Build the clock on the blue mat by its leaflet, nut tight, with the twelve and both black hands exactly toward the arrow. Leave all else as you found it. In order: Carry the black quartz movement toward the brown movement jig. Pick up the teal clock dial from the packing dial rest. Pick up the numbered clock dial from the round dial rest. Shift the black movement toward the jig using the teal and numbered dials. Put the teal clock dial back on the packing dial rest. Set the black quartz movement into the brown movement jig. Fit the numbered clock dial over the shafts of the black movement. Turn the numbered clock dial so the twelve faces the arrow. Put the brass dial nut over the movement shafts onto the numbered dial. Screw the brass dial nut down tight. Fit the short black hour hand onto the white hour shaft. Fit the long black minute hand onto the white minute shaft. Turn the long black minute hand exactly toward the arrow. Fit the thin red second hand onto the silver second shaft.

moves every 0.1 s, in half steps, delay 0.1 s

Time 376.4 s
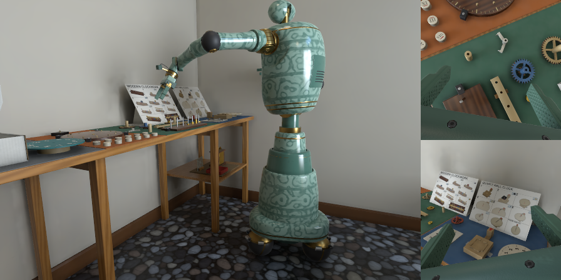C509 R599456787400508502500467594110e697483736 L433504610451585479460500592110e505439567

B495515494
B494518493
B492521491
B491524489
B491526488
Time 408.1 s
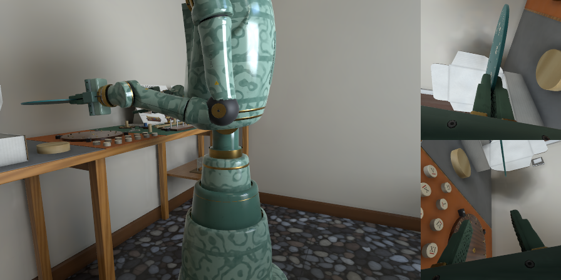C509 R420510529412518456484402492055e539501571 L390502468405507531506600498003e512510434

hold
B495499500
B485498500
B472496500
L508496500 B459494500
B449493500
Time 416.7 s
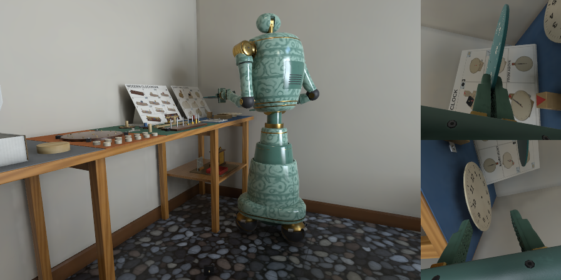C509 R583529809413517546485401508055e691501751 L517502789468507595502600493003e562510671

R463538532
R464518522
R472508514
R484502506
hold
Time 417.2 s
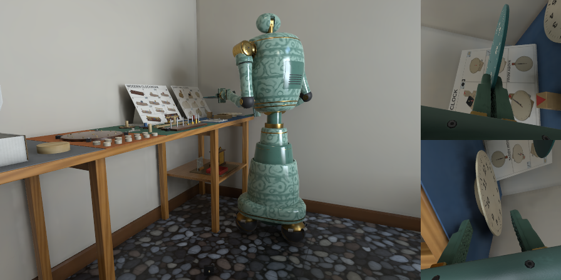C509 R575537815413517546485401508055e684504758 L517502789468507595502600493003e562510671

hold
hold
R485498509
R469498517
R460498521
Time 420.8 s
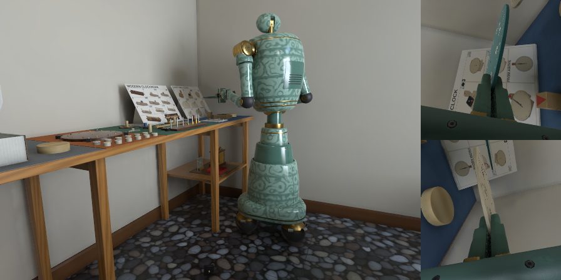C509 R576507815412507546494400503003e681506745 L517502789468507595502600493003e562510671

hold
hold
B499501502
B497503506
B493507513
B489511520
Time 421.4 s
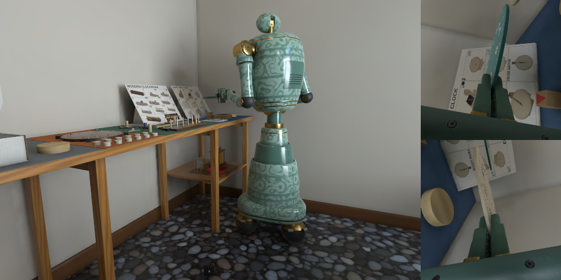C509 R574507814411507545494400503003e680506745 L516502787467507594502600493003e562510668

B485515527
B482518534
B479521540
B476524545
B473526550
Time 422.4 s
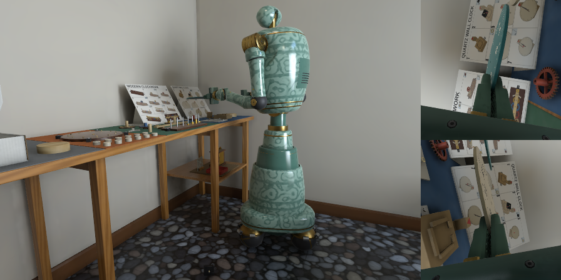C509 R537507757401507513493400501003e660506727 L491502712437507578504600494003e576510613

B461536570
B461536571
B461536571
B461536571
B462536569
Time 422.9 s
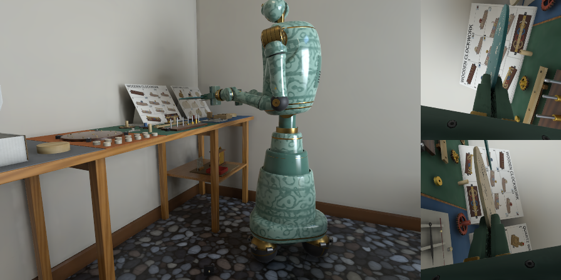C509 R523507707401507486493400499003e650506710 L491502652419507558505600496003e599510578

B463535567
B464533565
B466531562
R501498502500500502500 B468530557
B471528553
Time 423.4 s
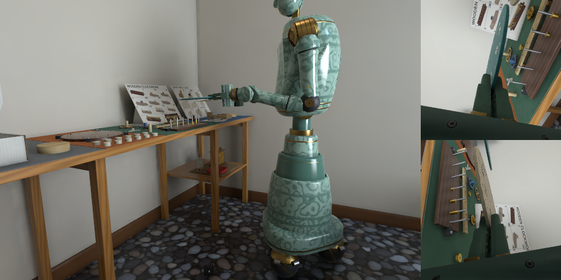C509 R523507659408507463493400497003e645506693 L505502597407507537506600497003e627510553

B474525548
B477522543
B480520537
B484516531
B488513524
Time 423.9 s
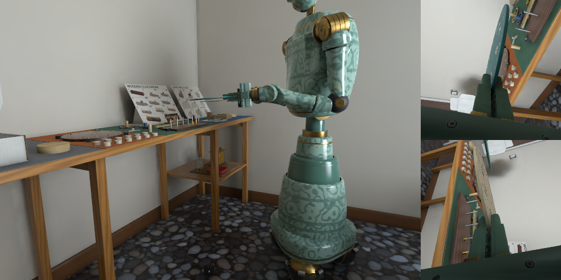C509 R530507625415507447494400496003e644506682 L523502561402507520507600498003e648510540

B491509517
B494505510
hold
hold
hold
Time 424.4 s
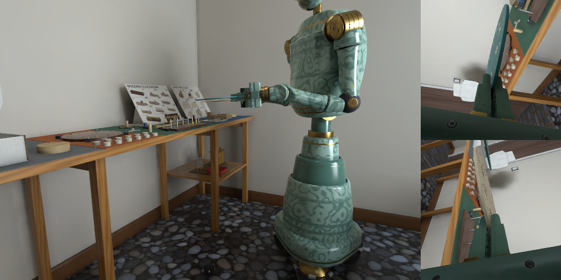C509 R532507619417507444494400496003e644506679 L527502555402507517507600498003e653510538

hold
hold
hold
hold
L504514476498504491500
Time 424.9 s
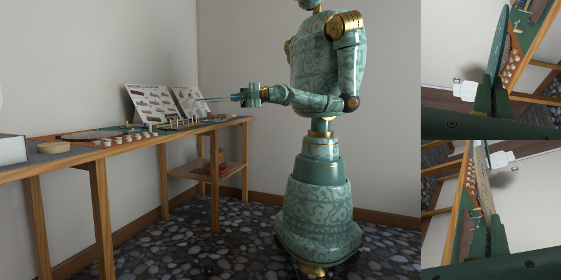C509 R532507619417507444494400496003e644506679 L527502555402507517507600498003e652510538

L508532451494506482500
L515554434492510475500
L521574431491512471500
L528590447489512468500
L533602469490510467500
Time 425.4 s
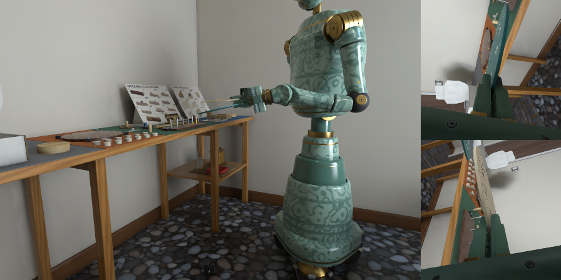C509 R532507619417507444494400496003e644506679 L531519540408531524530595489003e654507515

L535608490490510467500
L539608501490512467500
L539608510490514467500
L540608514490512467500
L540608514488512466500
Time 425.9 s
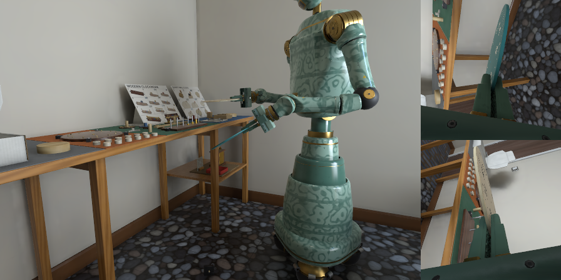C509 R532507619417507444494400496003e644506679 L541549541426560529556580476003e652505509

L542606515490512467500
L542606515490512467500
L542604515489512468500
L538596514489512470500
L534584513492510473500e462504511
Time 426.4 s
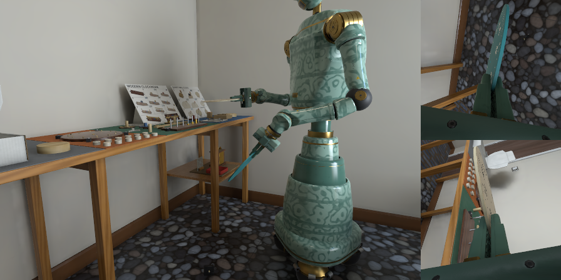C509 R532507619417507444494400496003e644506679 L551575544448581529572559463003e645507511

L527562507495506478500
L519542505493512488500
L509520504480542505500
L502506500468576521500
L500498498462592528500
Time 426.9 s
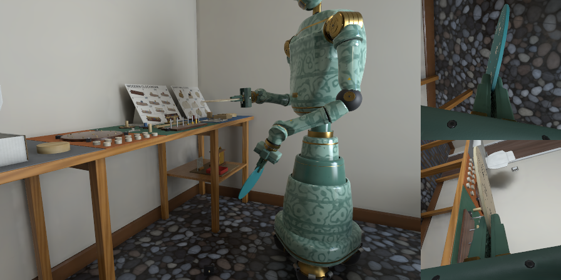C509 R532507619417507444494400496003e644506679 L556588547462588528564547439003e637506509

L500498498460594529500
L500498500461594531500
L500498500462594530500
L500498500462594530500
L500498500460594529500
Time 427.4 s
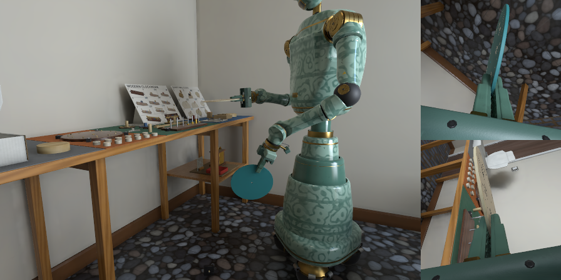C509 R532507619417507444495400496003e644506679 L556588546462588528478521405003e629500499

L500498500460594529500
L500498500462594530500
L500498500462594530500
L500498498460594529500
L500498500460596529500
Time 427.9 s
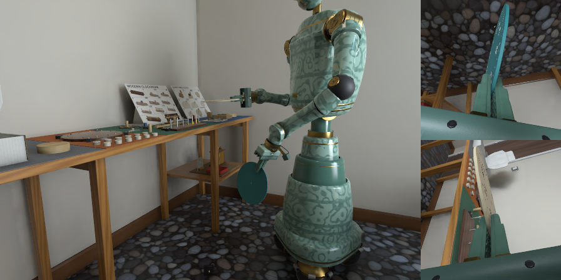C509 R532507619417507444494400496003e644506679 L556588546462588528413476458003e620494493

L500498500460594529500
L500498500462594530500
L502498500462594530500
L500498500460594529500
L500498502460594529500
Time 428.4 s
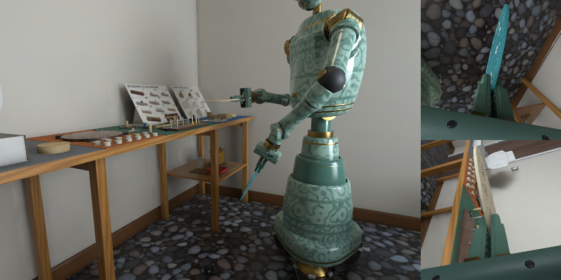C509 R532507619417507444494400496003e644506679 L556588546462588528434453559003e609487492

L500498502462594530500
L502500500465588526500
L502500499477554517500
L500498498492518506500
hold
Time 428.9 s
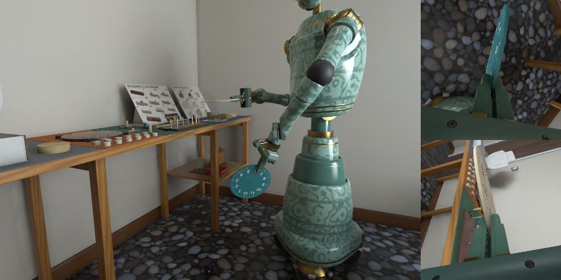C509 R532507619417507444494400496003e644506679 L556588546462588528489466593003e602483492

hold
R496494499490500498500
R493490496481500495500 L500498502500500500500
R491488494473500491500
R490488491469500490500
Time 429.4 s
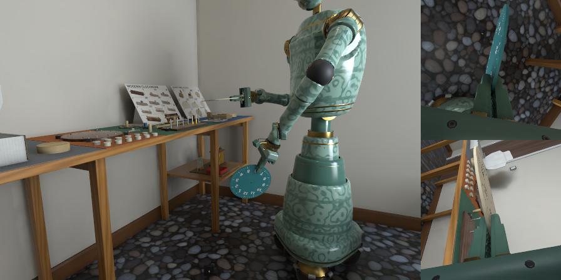C509 R530505618417503444490401508003e642506680 L556588546463588528489466593003e602483492

R490488489466500489500
R490490489464498487500
R492494490465498485500
R495496488467498485500
R495498488467498485500
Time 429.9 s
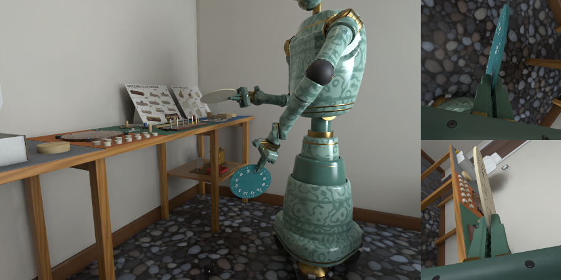C509 R528504616418496443479409536003e637506681 L556588546463588528489466593003e602483492

R495500486467498483500
R495504486467500483500
R498508485468500482500
R499510487468498482500
R499512487468498480500
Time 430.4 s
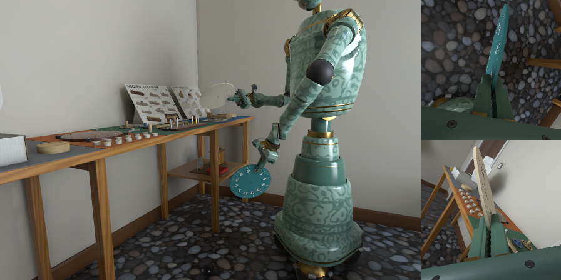C509 R527506612417492445464431563003e630505685 L556588546463588528489466593003e602483492

R499516487470498480500
R500520485470500480500
R501522486470500478500
R501526486471502476500
R503530486471502476500
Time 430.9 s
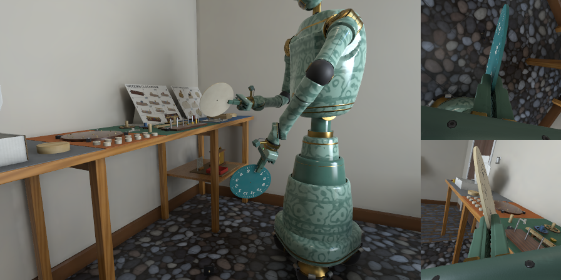C509 R526511609416494446454457578003e628506684 L556588546463588528489466593003e602483492

R503536486473502475500
R503538488474502473500
R505542489476504473500
R509546488476504471500
R509552488479504470500
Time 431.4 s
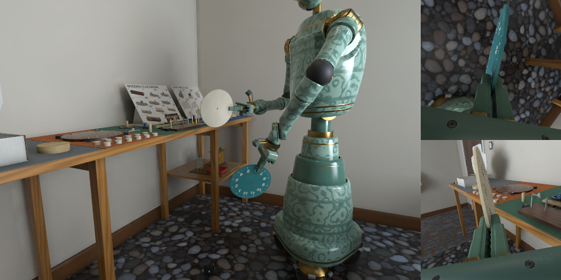C509 R527522605414503450450490586003e631508677 L556588546463588528489466593003e602483492

R511556488481506470500
R513560489483506469500
R517566490484506467500
R518570492486506466500
R522572493490506465500
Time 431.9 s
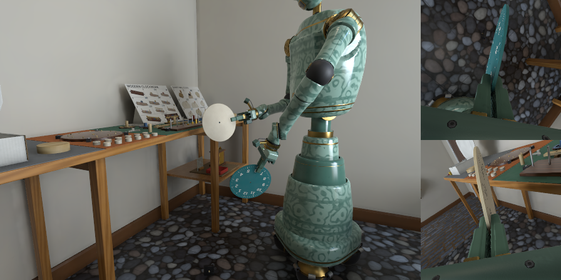C509 R531538602414520453456520588003e631509674 L556588546463588528489466593003e602483492

R524576496495506464500
R527578499497506464500
R530580503499506463500
R533580506501504463500
R532578510503504464500
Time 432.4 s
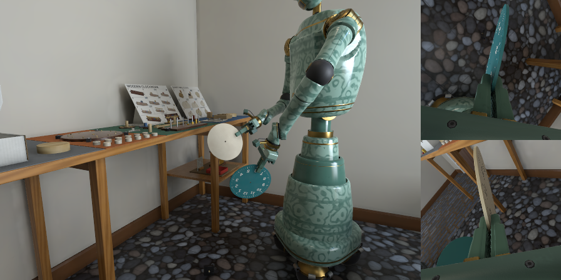C509 R538562603424550458473536590003e625508677 L556588546463588528489466593003e602483492

R532574514507502463500
R533570517509500463500
R532566522509498463500
R529560524509496465500
R523550524508496467500e456488512
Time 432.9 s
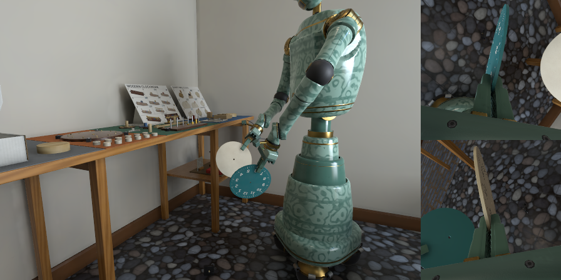C509 R546579608443573463485535592003e614505680 L556588546463588528489466593003e602483492

R519540523508494469500e454486509
R511528521505492472500
R503516519502492476500
R498506516501494482500
R496500509499496487500
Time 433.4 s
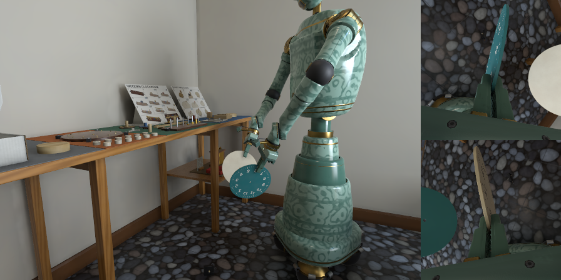C509 R548588614466587465489533594003e601500683 L556588546463588528489466593003e602483492

R495498505
R498498501
hold
hold
R500500500 L500500500
R502506500e496506501 L500506500e494504500
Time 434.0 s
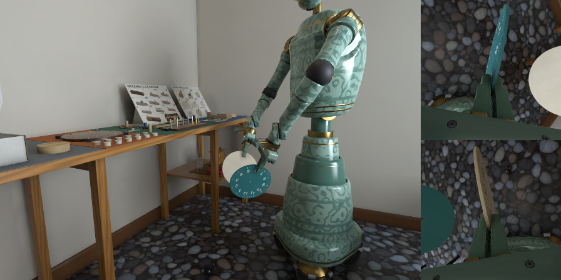C509 R548588615469588464489534593003e599499684 L556588546463588528489466593003e602483493

R502514499e493512504 L502514500e494512499
R502520500e491520504 L502522500e497522497
R500526500e491526504 L502528499e497530495
R500534500e491534504 L502534499e498538493
R502542500500500498500e491540504 L502540500e498544493
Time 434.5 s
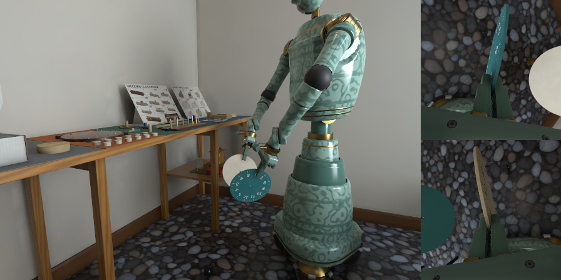C509 R548595615469588464489534593003e597505685 L556595546463588528489466593003e600489492

R502546500e491542502 L500546500e499550498
R500550500e492542500 L500550500500500500500e498550500
R500546500e491542502 L502548500e499548498
R502544500e493542504 L502544500e499548496
R502540500e495542505 L500540500e498546493
